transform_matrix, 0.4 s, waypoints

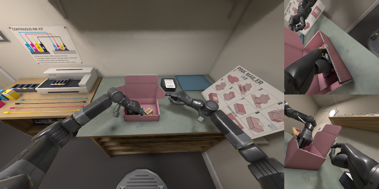R 519 -188 104, 39 66 -64, 33 55 77, 0, tips 32 78 94, 27 108 122, 5 40 64, -9 38 59, -22 37 54. L 468 51 19, 12 8 -99, 1 100 8, 0, tips 33 -78 94, 29 -109 121, 5 -40 64, -10 -38 59, -21 -37 55. Base. Head -1 42. Camera 97 -1 577, 72 -1 -70, -1 -100 0
right matrix: -0.857 0.332 0.394 0.519 0.516 0.551 0.656 -0.188 0.001 0.766 -0.643 0.104; gripper: 0.000; thumb: 0.032 0.078 0.094; index: 0.027 0.108 0.122; middle: 0.005 0.040 0.064; ring: -0.009 0.038 0.059; little: -0.022 0.037 0.054
left matrix: -0.993 0.006 0.121 0.468 0.016 0.996 0.082 0.051 -0.120 0.084 -0.989 0.019; gripper: 0.000; thumb: 0.033 -0.078 0.094; index: 0.029 -0.109 0.121; middle: 0.005 -0.040 0.064; ring: -0.010 -0.038 0.059; little: -0.021 -0.037 0.055
base: 0.000 0.000 0.000
head: -0.009 0.726

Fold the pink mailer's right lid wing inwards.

right matrix: -0.791 0.401 0.462 0.501 0.612 0.526 0.591 -0.148 -0.006 0.750 -0.661 0.108; index: 0.030 0.110 0.121; ring: -0.009 0.038 0.058; little: -0.022 0.038 0.054
left matrix: -0.992 0.001 0.123 0.466 0.018 0.990 0.137 0.053 -0.122 0.138 -0.983 0.006; index: 0.028 -0.109 0.121; ring: -0.010 -0.038 0.058
base: 0.000 0.000 0.001
head: -0.011 0.725
